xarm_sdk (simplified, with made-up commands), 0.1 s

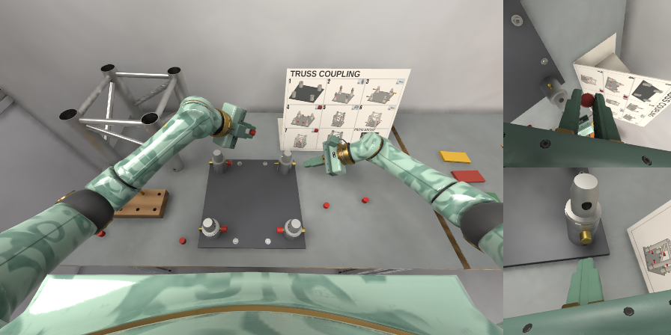R 509 -202 53, 18 71 -68, 97 -1 25, 0. L 541 6 188, 45 -57 -69, 63 -34 70, 17. Base. Head 0 57. Camera 118 0 635, 54 0 -84, 0 -100 0
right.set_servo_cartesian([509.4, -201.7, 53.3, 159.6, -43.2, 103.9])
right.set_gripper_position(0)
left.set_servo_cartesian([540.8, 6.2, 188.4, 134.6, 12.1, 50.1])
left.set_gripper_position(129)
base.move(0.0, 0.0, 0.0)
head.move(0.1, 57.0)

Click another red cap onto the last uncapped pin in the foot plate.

right.set_servo_cartesian([514.0, -199.1, 50.7, 159.3, -43.0, 104.3])
left.set_servo_cartesian([529.3, -20.6, 152.7, 128.0, 27.2, 49.2])
left.set_gripper_position(0)
base.move(0.1, 0.0, 0.0)
